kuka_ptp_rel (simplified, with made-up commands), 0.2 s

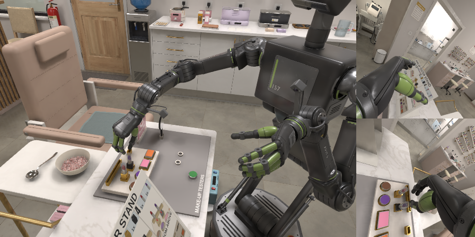R joints 61 41 -61 80 49 -55 21, 646 -244 150, 13 -5 -99, 96 26 11, 19, tips 15 30 124, 23 63 125, 6 65 125, -10 40 66, -21 39 59. L joints 24 14 -17 140 -10 -81 95, 506 151 379, 79 -54 -29, -60 -78 -17, 96, tips 15 12 123, 21 -106 124, 4 -106 125, -13 -107 122, -28 -104 102. Torso joints 450. Base. Camera 860 415 738, -47 -69 -56, -84 55 2

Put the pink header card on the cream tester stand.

R: PTP_REL {A1 -3.84, A2 4.91, A3 2.43, A4 5.94, A5 -3.29, A6 -0.09, A7 9.29}
R: GRIP(20.3)
R: SET_thumb({thumb_x 0.2, thumb_y -1.3, thumb_z 0.2})
R: SET_index({index_x 0.6, index_y 1.6, index_z 0.3})
